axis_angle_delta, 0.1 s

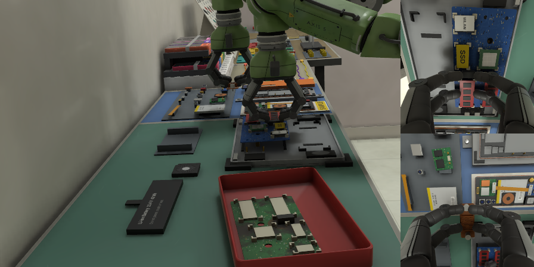R 484 -164 76, 0 -6 -100, -100 1 0, 5, tips 20 -12 130, 18 9 130, -18 16 130, -18 -17 130. L 393 33 37, 1 1 -100, 100 -1 1, 17, tips 18 18 130, 18 -15 130, -18 -19 131, -18 19 131. Base. Camera 419 1044 324, 12 -95 -29, -99 -10 -8

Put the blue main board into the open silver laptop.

right position: 0.0 0.0 0.0; rotation: -0.94 -0.34 -0.02 0.1; gripper: 0.0; thumb: -0.1 1.4 -1.0; index: -0.1 -2.2 -1.7; middle: -0.1 -2.3 -1.5; ring: -0.1 2.4 -1.6
left position: 0.0 -0.1 -0.4; rotation: 0.30 -0.95 0.00 0.9; gripper: 0.2; thumb: 0.0 -0.8 -0.4; index: 0.0 1.4 -0.8; middle: 0.0 1.7 -0.9; ring: 0.0 -1.8 -1.0
base: 0.0 0.0 0.0
